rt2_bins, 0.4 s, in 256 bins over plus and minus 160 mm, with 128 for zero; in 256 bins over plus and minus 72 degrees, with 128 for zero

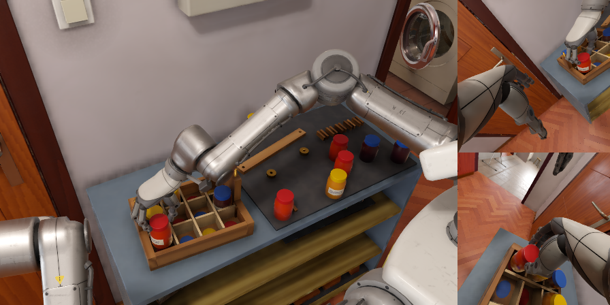R 595 271 139, 0 0 -100, 34 94 0, 40, tips 14 22 134, 26 77 136, 6 78 135, -11 47 60. L 548 517 265, 0 0 -100, -94 34 0, 104, tips 9 10 133, 25 -112 135, 7 -113 135, -11 -113 131. Base. Camera 18 555 944, 55 -49 -68, -65 -76 2

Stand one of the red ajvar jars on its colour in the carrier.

0 128 128 101 128 128 128 194 128 125 129 128 130 128 128 130 129 128 128 128 128 128 128 128 128 128 0 128 128 128 128 128 128 128 128 128 128 128 128 128 128 128
